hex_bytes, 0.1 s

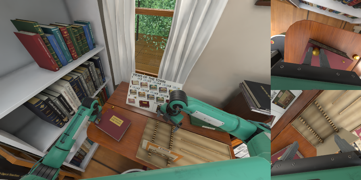R 193 553 285, 0 100 1, 62 1 -78, 110. L -267 711 375, 0 100 -1, 29 1 96, 21. Base. Head -6 45. Camera 776, 1 71 70, 100 -2 0

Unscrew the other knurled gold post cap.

8008008008008008000008008008007FF7FF57AFFF800800800800800
